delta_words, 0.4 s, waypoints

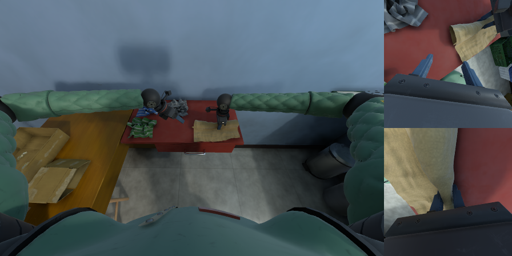R 177 660 530, 0 100 0, 2 0 100, 20. L -83 550 495, 49 85 17, 71 -28 -65, 70. Base. Head 0 52. Camera 1434, 0 79 62, 100 0 0

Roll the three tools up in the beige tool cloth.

R down 1 away 2 ccw 1 close 11 L right 0 B500500500 E501500
